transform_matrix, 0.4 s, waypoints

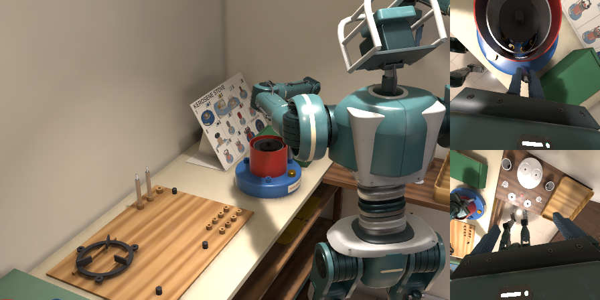R 524 -243 517, 0 0 -100, 0 -100 0, 110. L 567 127 169, 0 32 -95, 100 3 0, 15. Base. Camera -1281 575 1101, 88 -9 -46, -12 -99 -3
right matrix: 1.000 0.000 0.000 0.524 0.000 -1.000 0.000 -0.243 0.000 0.000 -1.000 0.517; gripper: 0.110
left matrix: -0.025 1.000 -0.003 0.567 0.948 0.025 0.317 0.127 0.317 0.005 -0.949 0.169; gripper: 0.015
base: 0.000 0.000 0.000

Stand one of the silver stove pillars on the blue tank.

right matrix: 1.000 -0.001 0.000 0.524 -0.001 -1.000 0.000 -0.243 0.000 0.000 -1.000 0.516
left matrix: -0.026 1.000 -0.004 0.567 0.948 0.025 0.317 0.127 0.317 0.005 -0.949 0.167; gripper: 0.000
